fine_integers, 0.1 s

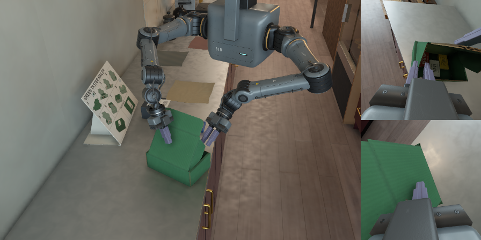R 632 -17 162, 6 37 -93, 97 -24 -4, 0. L 543 117 149, 75 -19 -63, -14 -98 13, 18. Base. Camera 1597 727 1063, -68 -48 -55, -55 83 -4
63217,-1686,16226,-22525,-17462,-4051,0,54266,11667,14872,26837,-1063,12449,1768,0,0,0

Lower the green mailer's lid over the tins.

63007,-1670,15886,-22563,-17391,-4062,0,53579,15335,15462,25460,-2217,11790,1768,11,6,3
